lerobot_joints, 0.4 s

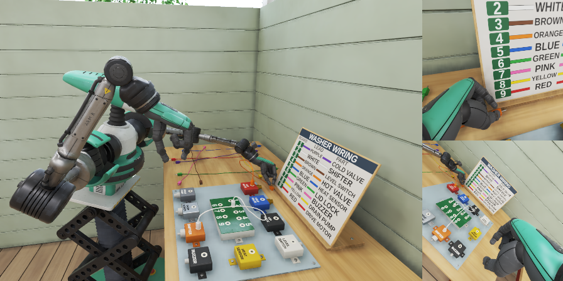R joints 110 73 -46 89 102 -108 -7, 428 -390 379, -1 0 -100, 85 53 -1, 16, tips 15 25 124, 15 68 126, 7 43 74, -10 40 66, -21 39 60. L joints 77 41 -69 78 51 -46 78, 719 169 37, 24 -52 -82, -91 -41 0, 0, tips 15 -37 125, 17 -56 125, 6 -44 74, -10 -40 66, -22 -39 60. Torso joints 205. Base. Camera 593 -904 594, -14 94 -32, 99 15 0
{"right_j1.pos": 110.1, "right_j2.pos": 73.1, "right_j3.pos": -45.9, "right_j4.pos": 89.4, "right_j5.pos": 101.9, "right_j6.pos": -107.9, "right_j7.pos": -7.3, "right_grip.pos": 16, "right_thumb_x.pos": 14.9, "right_thumb_y.pos": 24.9, "right_thumb_z.pos": 124.2, "right_index_x.pos": 15.1, "right_index_y.pos": 68.1, "right_index_z.pos": 125.6, "right_middle_x.pos": 6.6, "right_middle_y.pos": 43.1, "right_middle_z.pos": 73.9, "right_ring_x.pos": -9.7, "right_ring_y.pos": 39.9, "right_ring_z.pos": 65.8, "right_little_x.pos": -21.5, "right_little_y.pos": 39.1, "right_little_z.pos": 59.6, "left_j1.pos": 77.1, "left_j2.pos": 41.3, "left_j3.pos": -69.0, "left_j4.pos": 77.8, "left_j5.pos": 50.8, "left_j6.pos": -46.3, "left_j7.pos": 77.7, "left_grip.pos": 0, "left_thumb_x.pos": 15.0, "left_thumb_y.pos": -37.1, "left_thumb_z.pos": 124.5, "left_index_x.pos": 16.5, "left_index_y.pos": -56.1, "left_index_z.pos": 125.0, "left_middle_x.pos": 6.3, "left_middle_y.pos": -43.5, "left_middle_z.pos": 73.9, "left_ring_x.pos": -10.0, "left_ring_y.pos": -40.2, "left_ring_z.pos": 66.2, "left_little_x.pos": -21.7, "left_little_y.pos": -38.9, "left_little_z.pos": 59.7, "t1.pos": 205.4, "forward.pos": 0.0, "left.pos": 0.0, "turn_left.pos": 0.0}

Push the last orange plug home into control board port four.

{"right_j1.pos": 110.1, "right_j2.pos": 73.1, "right_j3.pos": -45.9, "right_j4.pos": 89.4, "right_j5.pos": 101.9, "right_j6.pos": -107.9, "right_j7.pos": -7.3, "right_grip.pos": 17, "right_thumb_x.pos": 15.0, "right_thumb_y.pos": 25.0, "right_thumb_z.pos": 124.2, "right_index_x.pos": 15.0, "right_index_y.pos": 67.8, "right_index_z.pos": 125.6, "right_middle_x.pos": 6.5, "right_middle_y.pos": 43.3, "right_middle_z.pos": 73.4, "right_ring_x.pos": -9.7, "right_ring_y.pos": 39.9, "right_ring_z.pos": 65.9, "right_little_x.pos": -20.7, "right_little_y.pos": 39.0, "right_little_z.pos": 59.2, "left_j1.pos": 76.4, "left_j2.pos": 41.1, "left_j3.pos": -69.1, "left_j4.pos": 77.5, "left_j5.pos": 50.2, "left_j6.pos": -45.6, "left_j7.pos": 78.0, "left_grip.pos": 0, "left_thumb_x.pos": 15.2, "left_thumb_y.pos": -37.0, "left_thumb_z.pos": 123.9, "left_index_x.pos": 16.5, "left_index_y.pos": -56.4, "left_index_z.pos": 125.1, "left_middle_x.pos": 6.3, "left_middle_y.pos": -43.5, "left_middle_z.pos": 73.8, "left_ring_x.pos": -10.0, "left_ring_y.pos": -40.2, "left_ring_z.pos": 66.3, "left_little_x.pos": -21.4, "left_little_y.pos": -38.9, "left_little_z.pos": 59.8, "t1.pos": 205.4, "forward.pos": 0.0, "left.pos": 0.0, "turn_left.pos": 0.0}
